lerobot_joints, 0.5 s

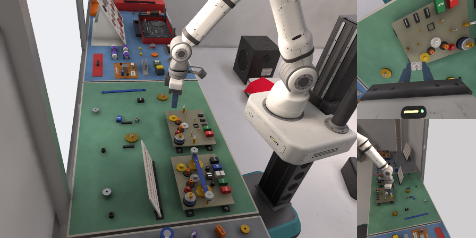R joints 19 25 122 0 34 9, 471 -146 88, -1 0 -100, 47 88 0, 27. Torso joints 531. Base. Camera 852 659 730, -35 -69 -63, -92 37 10
{"j1.pos": 19.5, "j2.pos": 24.7, "j3.pos": 121.8, "j4.pos": -0.4, "j5.pos": 33.9, "j6.pos": 9.0, "grip.pos": 25, "t1.pos": 531.0, "forward.pos": 0.0, "left.pos": 0.0, "turn_left.pos": 0.0}

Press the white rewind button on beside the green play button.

{"j1.pos": 15.2, "j2.pos": 19.8, "j3.pos": 132.0, "j4.pos": 0.4, "j5.pos": 28.9, "j6.pos": 49.8, "grip.pos": 1, "t1.pos": 531.0, "forward.pos": 0.0, "left.pos": 0.0, "turn_left.pos": 0.0}
